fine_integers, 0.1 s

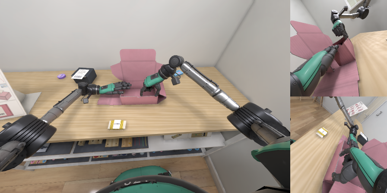R 482 -100 88, 1 -1 -100, 15 99 0, 40, tips 15 15 124, 14 98 124, 6 43 75, -10 40 66, -21 39 59. L 565 81 4, -3 -61 -79, -10 79 -61, 30, tips 54 -104 75, 27 -144 97, 4 -154 102, -18 -144 98, -39 -123 84. Base. Head -8 43. Camera 114 -10 488, 66 -11 -74, -14 -99 1
48223,-9977,8758,2294,31268,-82,4049,1487,1518,12368,1409,9785,12421,645,4348,7462,-953,4029,6602,-2145,3909,5939,56548,8057,387,1283,-29086,9934,2955,5436,-10405,7515,2677,-14365,9662,418,-15355,10159,-1811,-14442,9800,-3925,-12316,8449,0,0,0,-1455,7535

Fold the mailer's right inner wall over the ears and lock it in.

48662,-10373,8889,2322,31363,-48,4724,1835,148,12394,1462,8068,12541,639,4354,7382,-954,4028,6611,-2123,3913,5927,56547,8015,-782,1382,-29045,9617,3356,5689,-9997,7876,2651,-14328,9653,411,-15358,10153,-1834,-14427,9814,-3993,-11933,8884,-2,-10,-4,-1442,7531
